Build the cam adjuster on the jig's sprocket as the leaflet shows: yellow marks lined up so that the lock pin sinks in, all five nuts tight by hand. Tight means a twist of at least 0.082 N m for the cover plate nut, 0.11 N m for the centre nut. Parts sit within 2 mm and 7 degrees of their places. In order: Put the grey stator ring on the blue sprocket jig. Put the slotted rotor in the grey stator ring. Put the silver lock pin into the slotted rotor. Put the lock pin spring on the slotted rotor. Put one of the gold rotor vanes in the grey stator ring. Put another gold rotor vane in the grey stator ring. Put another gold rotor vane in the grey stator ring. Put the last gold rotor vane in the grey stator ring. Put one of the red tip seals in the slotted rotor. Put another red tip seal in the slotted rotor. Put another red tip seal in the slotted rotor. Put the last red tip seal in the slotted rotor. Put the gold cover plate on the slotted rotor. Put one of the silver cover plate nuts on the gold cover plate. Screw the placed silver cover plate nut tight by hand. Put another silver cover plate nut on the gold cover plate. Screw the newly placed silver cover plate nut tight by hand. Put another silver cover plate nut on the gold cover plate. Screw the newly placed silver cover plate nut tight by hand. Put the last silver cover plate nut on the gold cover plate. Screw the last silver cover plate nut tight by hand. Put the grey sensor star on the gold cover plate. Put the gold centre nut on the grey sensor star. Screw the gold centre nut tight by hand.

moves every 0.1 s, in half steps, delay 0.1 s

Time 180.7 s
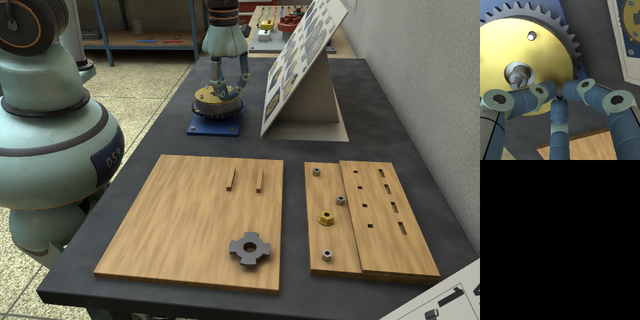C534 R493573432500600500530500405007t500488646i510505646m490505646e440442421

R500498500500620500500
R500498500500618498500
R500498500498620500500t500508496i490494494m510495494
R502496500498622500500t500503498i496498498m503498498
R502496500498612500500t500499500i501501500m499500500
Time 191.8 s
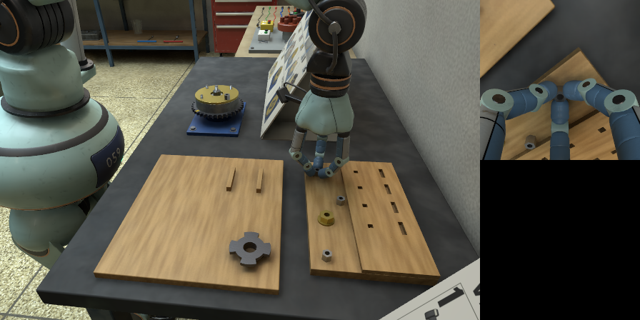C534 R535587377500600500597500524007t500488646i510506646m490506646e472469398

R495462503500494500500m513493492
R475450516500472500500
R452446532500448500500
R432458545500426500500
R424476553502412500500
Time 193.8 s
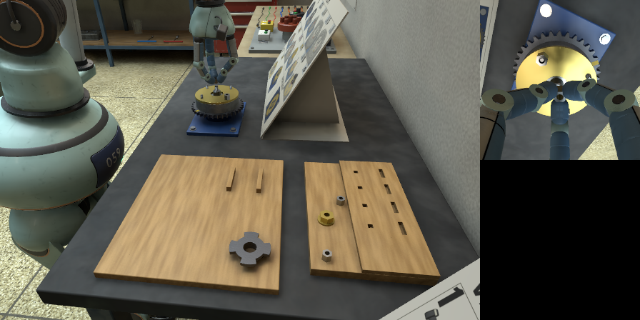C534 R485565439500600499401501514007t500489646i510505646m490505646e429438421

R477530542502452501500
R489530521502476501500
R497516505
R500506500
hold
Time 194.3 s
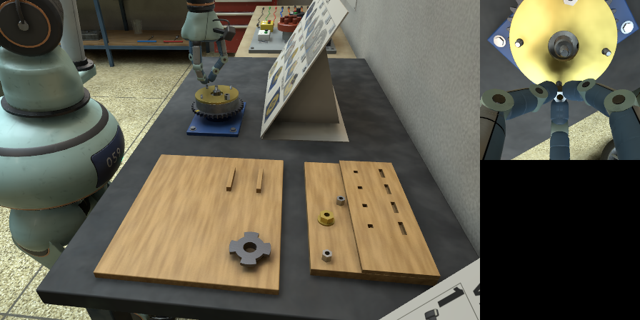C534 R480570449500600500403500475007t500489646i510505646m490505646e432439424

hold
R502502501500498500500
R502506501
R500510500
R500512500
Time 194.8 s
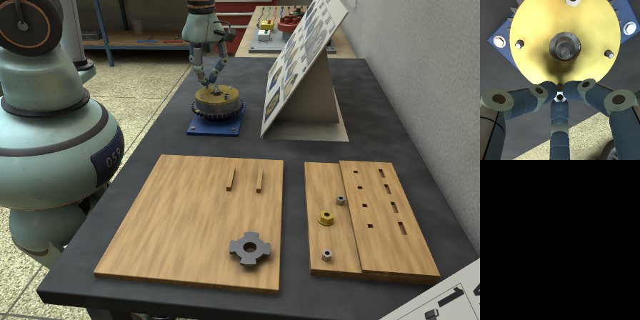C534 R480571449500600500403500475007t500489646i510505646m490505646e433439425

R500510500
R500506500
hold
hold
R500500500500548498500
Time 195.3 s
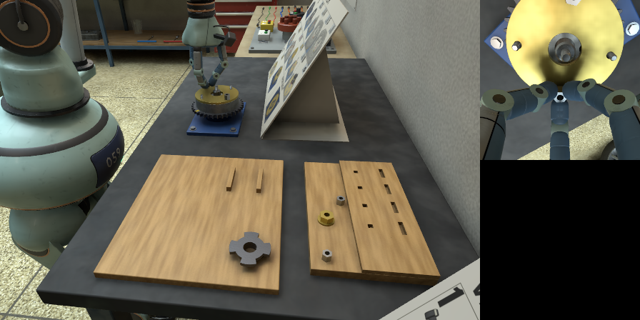C534 R480573449500600500403500475007t500489646i510506646m490506646e434440425

R500500500498600499500
R500500500498620500500
R500502500500618500500
R500502500500620500500
R500500500498622500500
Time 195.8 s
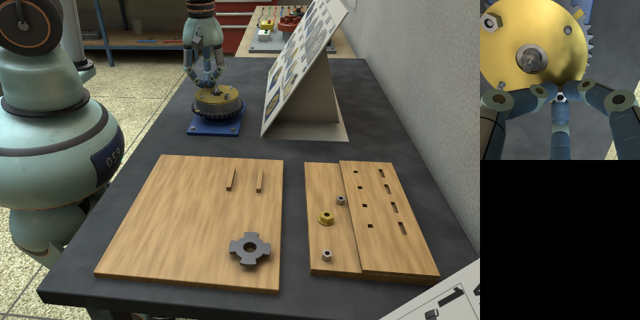C534 R480573449500600500421500561007t500489646i510505646m490506646e434440425

R502500500498622500500
R500500500498620500500
R500500500500620500500i488493493m511492493
R500502500500620498500
R500500500498622499500
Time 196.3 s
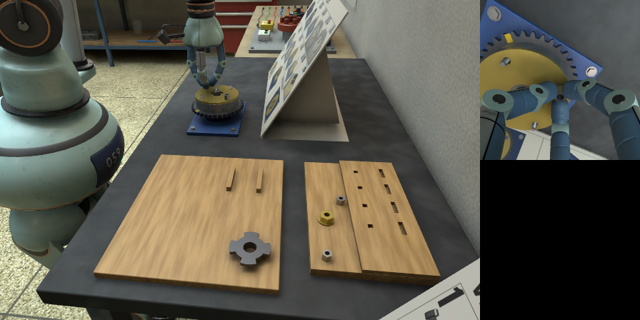C534 R480573449500600500521500598007t500489646i511505646m490506646e434440425

R500500500498618500500
R502502500500622500500
R502500500500618500500
R500500500500620500500
R500502500498622500500
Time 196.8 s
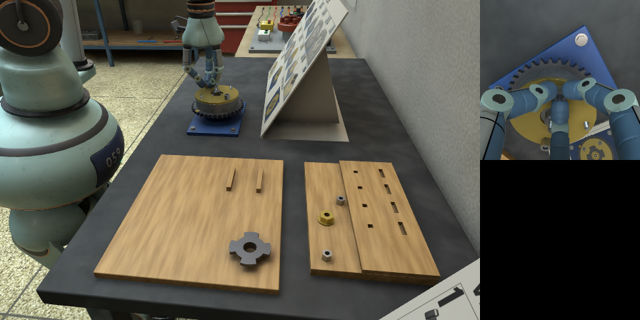C534 R480573449500600500597500525007t500488646i511505646m490505646e434440425

R500500500498620499500
R500500502498622499500
R500500500500622498500
R502500500500622500500
R502502500500620500500
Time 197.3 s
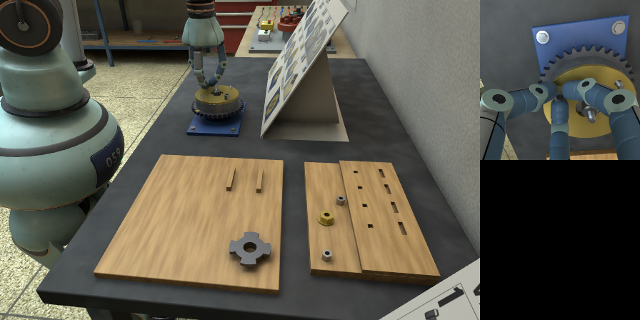C534 R480573449500600500565500424007t500488646i510505646m490505646e434440425

R502500500498622500500
R500500500498620499500
R500502500498620499500t500508496i491496495m509494495
R500500500500622498500t500503499i497498499m503498499
R500498502500606500500t500499500i501500500m499500500
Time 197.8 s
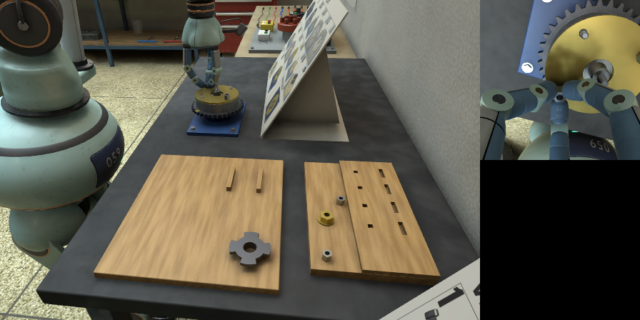C534 R480573449500600500460500408007t500488646i510505646m490505646e434440425

R500498502500524500500t500497500i503501500m498501500
R500496502500432500500t500496499i503502499m497501499
R498496500500390500500t500497500
R500498500500384500500
R500500500502384501500m499501500
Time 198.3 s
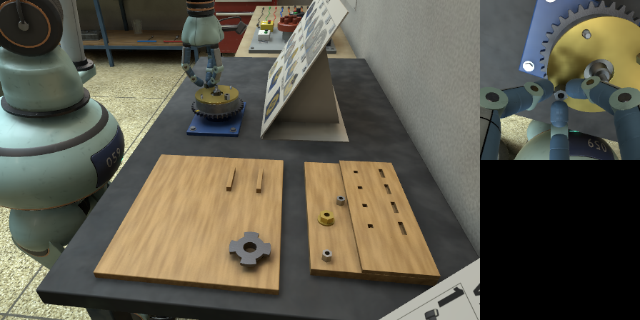C534 R479572449500600500483500401015t500484646i514507645m487507646e434440425

R500500500502382501500t500499501i501501501m499501501
R500500500500380500500t500499500m499501501
R500500500500382500500t500499500
R500500500502382501500m499501500
R500500500502382501500
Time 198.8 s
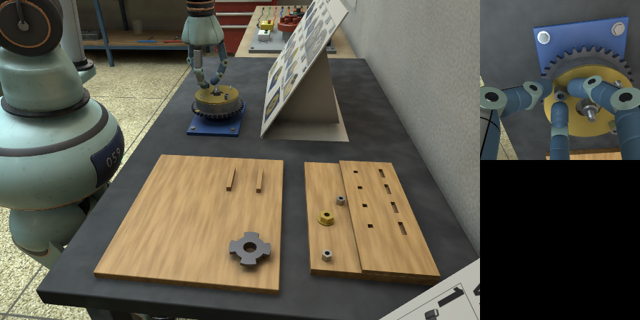C534 R480572449500600500586500449018t500483646i515508646m485508647e434440425

R500500500500382500500
R500500500500384500500
R500500500502382501500
R500500500502382501500
R500500500500382500500
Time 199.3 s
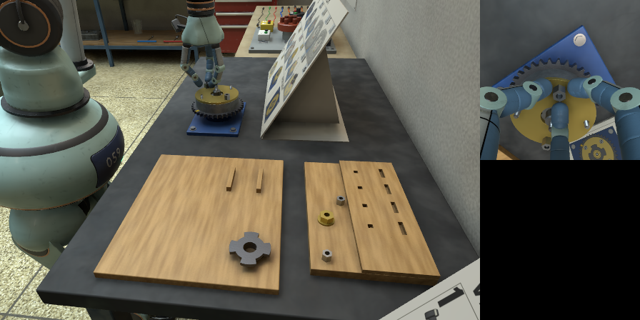C534 R480572449500600500590500544019t500483646i515508646m485509647e434440425

R500500500500382500500
R500500500502382500500
R500500500502382500500
R500500500500382500500
R500500500500380500500
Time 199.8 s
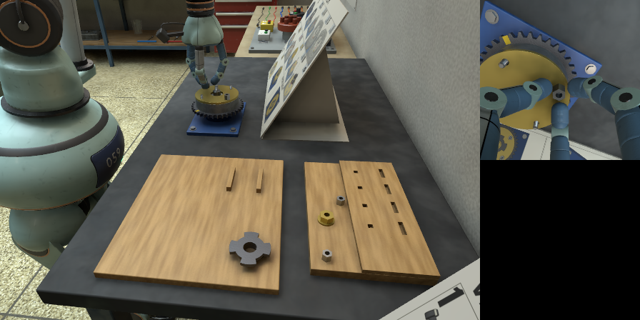C534 R480572449500600500491500600019t500483646i515508646m485509647e434440425

R500500500500384502500
R500500500500384502500
R502502500502382500500
R501504498502388500500t500505500i496498500m504498500
R500504498500416500500
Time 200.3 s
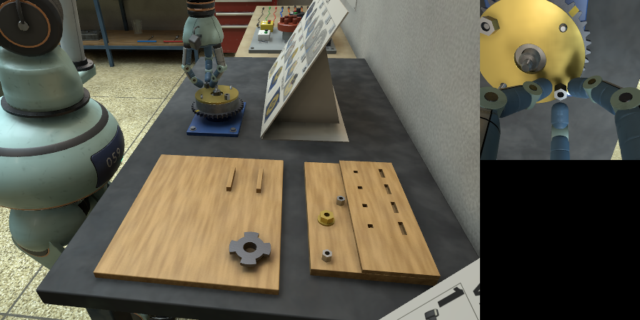C534 R480573449500600500413500549018t500483646i515508646m485509647e434440425

R500502500500446500500t500505500i496498500m504498500
R500500500500476500500t500505500i496498500m504497500
Rt500501500i499500500m504497500
Rt500501499i498499499m502499499
R500500500500500500500t500505497i493496496m507496496
Rt500509496i490494494m510495494
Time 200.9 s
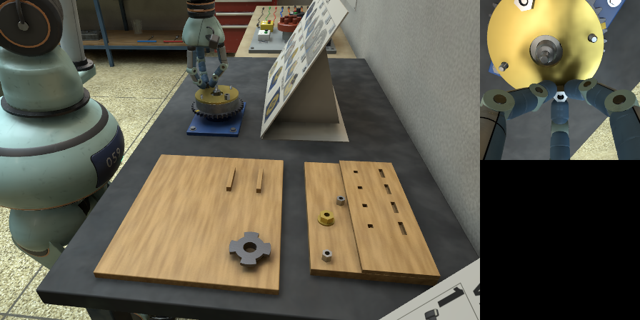C534 R480573449500600500401500517009t500488647i511507647m489506647e434440425

R500500500500508500500t500508496
R500500500500550500500
R500500500500596500500m509494494
R500500500498616500500t500508496i490494494m510493494
R500500500498622500500t500509495i488493493m511493493
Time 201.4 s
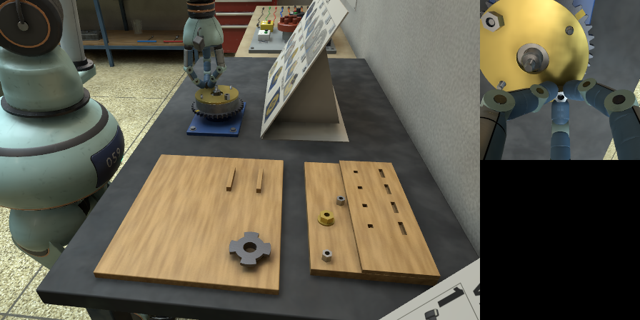C534 R480573449500600500419500559007t500489646i511506646m490506646e434440425

R500500500498622499500t500510495i487492492m513492492
R500500500500620498500
R500500502500620500500
R500500500500620500500
R500500500498620500500
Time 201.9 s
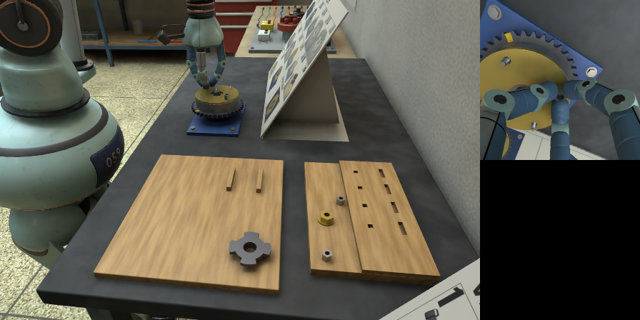C534 R480573449500600500519500598007t500489646i511505646m490506646e434440425

R500500502498620500500
R500500502498620500500
R500500500500622498500
R502500500500624498500
R502500500500618500500
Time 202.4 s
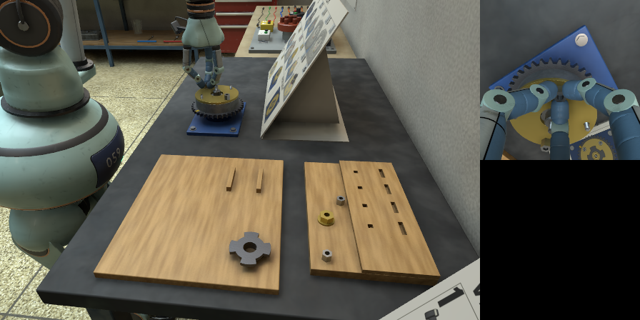C534 R480573449500600500597500525007t500489646i511505646m490506646e434440426

R502500501500620500500
R502500501498622500500
R500500500498618499500i487494493m512493492
R500500500498622499500
R502500500500622500500
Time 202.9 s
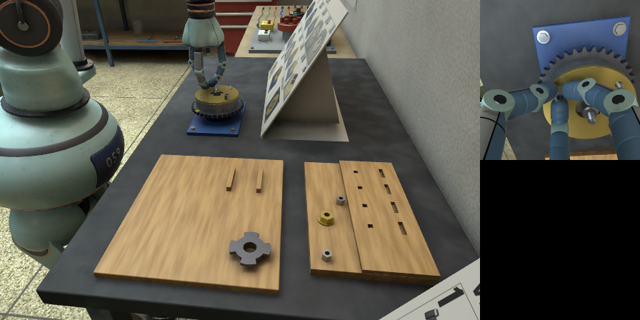C534 R480573449500600500565500424007t500489646i510505646m490505646e435440426

R502500500500620500500
R500500500498622499500
R500500500498622499500t500508496i491495495m510495495
R500498500500622500500t500503499i497498499m503498499
R500498500500604500500t500499500i501500500m499500500
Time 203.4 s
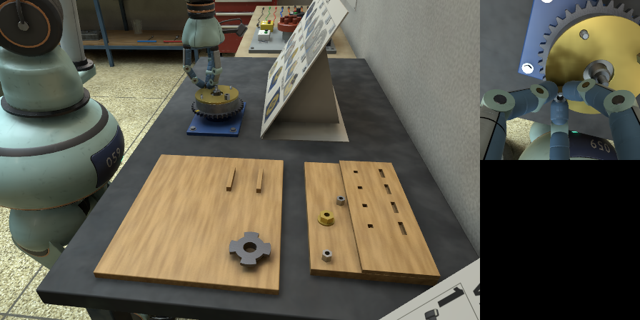C534 R480573449500600500460500408007t500489646i510506646m489506646e435440426

R500496500498522500500t500496500i502501500m497501500
R499496502500432500500t500496499i503502499m496502499
R499496502502390500500
R500498500502382500500t500498500m499501500
R500500500500382500500
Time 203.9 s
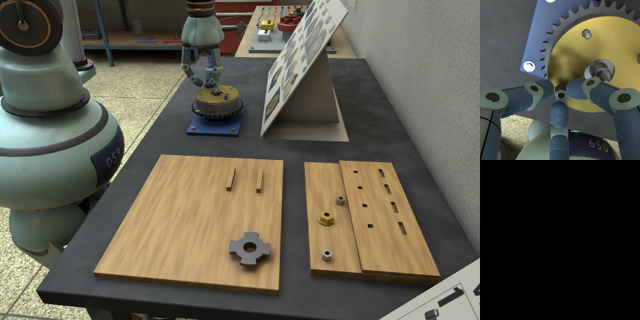C534 R480572449500600500484500401016t500484646i513508646m485508646e434440425

R500500500500384500500t500499501
R500500500500382502500i501501500m500501500
R500500500500384502500t500499500i501501501
R500500500502382501500m499501500
R500500500502382500500i501500501
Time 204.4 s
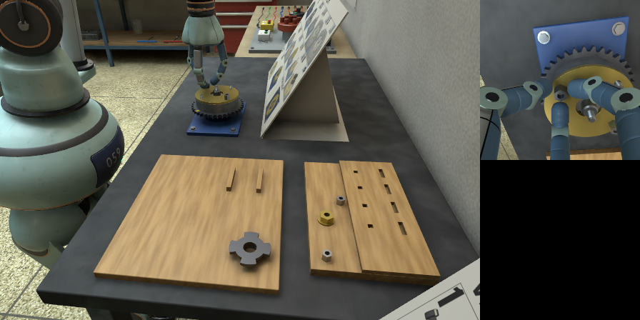C534 R480572449500600500580500440018t500483647i515509646m486509646e434440425

R500500500502380500500
R500500500500384500500
R500500500500384502500
R500500500500382502500
R500500500502382500500
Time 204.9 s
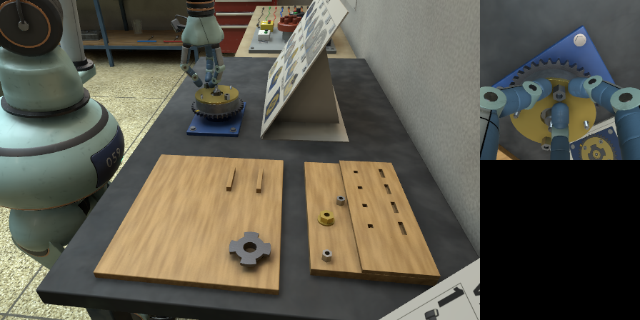C534 R479572449500600500590500543019t500482646i515509647m485509646e434440425

R500500500502382500500
R500500500500382500500
R500500500500384500500
R500500500500382502500
R500500500500382502500
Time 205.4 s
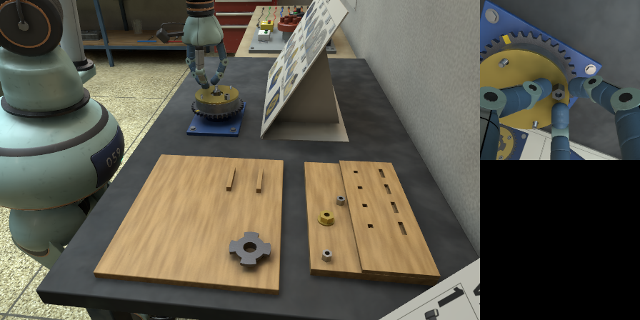C534 R480572449500600500503500600019t500482646i515509647m485509646e434440425

R500502500502380500500
R500502500502384500500
R501502498500382500500
R501504498500388500500t500505500i495497500m504498500
R502504500500416500500
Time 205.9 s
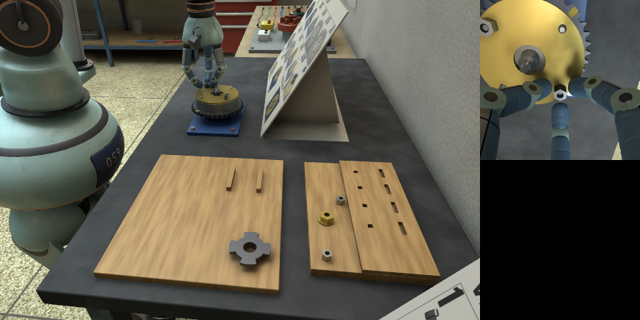C534 R480573449500600500413500549019t500483646i515509647m485509646e434440425

R500502500500448500500t500505500i495497500m504498500
R500500500500474500500t500505500i495497499m504497500
Rt500505500i499500499m504497500
Rt500501499i497498498m501499499
Rt500504497i492495496m506496496
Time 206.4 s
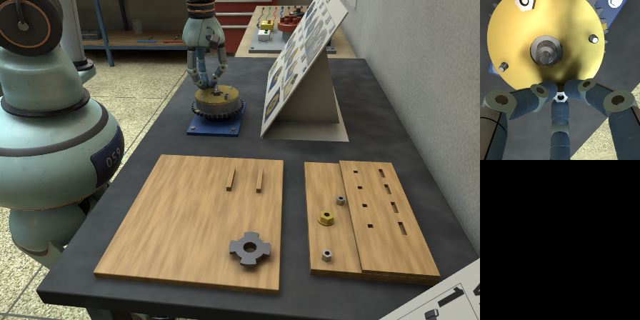C534 R480573449500600500401500516009t500489647i512507647m489507647e434440426

R500500500500510500500t500507495i488492493m510494493
R500500500500550500500i489493494m509495494
R500500500500594500500m509495495
R500500500500614500500t500507497i489494494
R500498500500620500500t500508496i487493493m510494494
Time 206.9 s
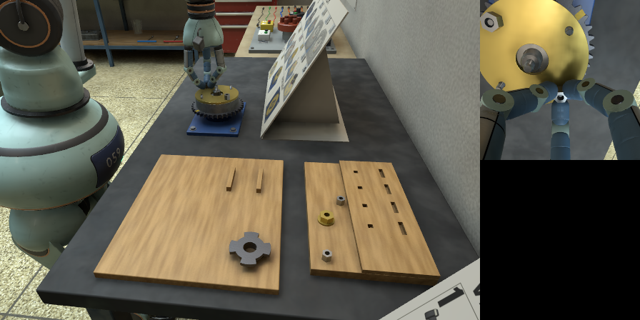C534 R480573449500600500419500559007t500489646i511505647m490506646e435440426

R500498500498622499500t500510495i486493492m511493493
R500500500498622499500i485492492m512493493
R500500502500622500500
R502498500500620500500
R502498500498620500500
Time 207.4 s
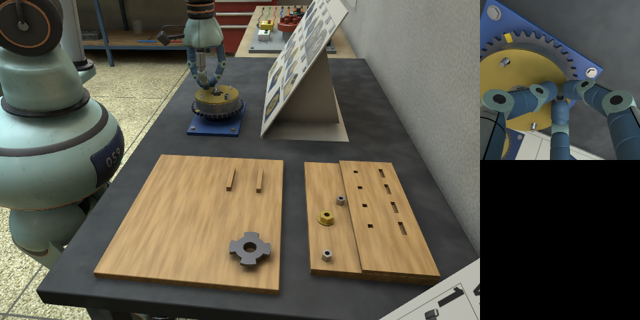C534 R480573449500600500519500598007t500489646i510505647m490506646e434440426

R500500502498620500500
R502500500500622498500
R502498500500622498500
R500500500500622500500
R502500500498622500500
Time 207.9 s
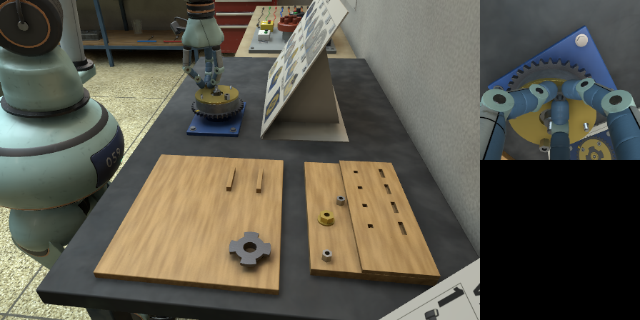C534 R480573449500600500597500526007t500489646i510505647m490506646e435440426

R502498500498620500500
R500500500498622499500
R500500500500622498500
R500498500500622500500
R500500500500622500500
